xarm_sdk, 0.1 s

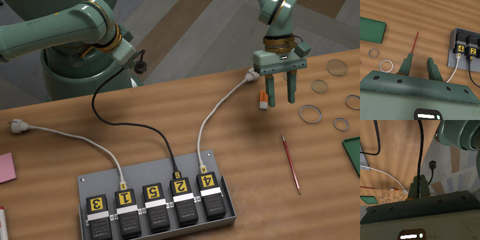R 494 54 975, -14 36 -92, -94 -35 1, 5. L 734 349 964, 60 -10 -80, -20 -98 -3, 38. Camera 1150 -121 1768, -48 24 -84, 41 91 2
right.set_servo_cartesian([493.7, 54.1, 975.1, 179.6, 22.5, -69.9])
right.set_gripper_position(37)
left.set_servo_cartesian([734.2, 348.9, 963.6, -178.2, -37.1, -12.6])
left.set_gripper_position(295)

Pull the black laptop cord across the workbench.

right.set_servo_cartesian([510.5, 63.9, 989.7, 180.0, 24.1, -79.2])
right.set_gripper_position(0)
left.set_servo_cartesian([734.2, 348.9, 963.7, -178.2, -37.1, -12.6])
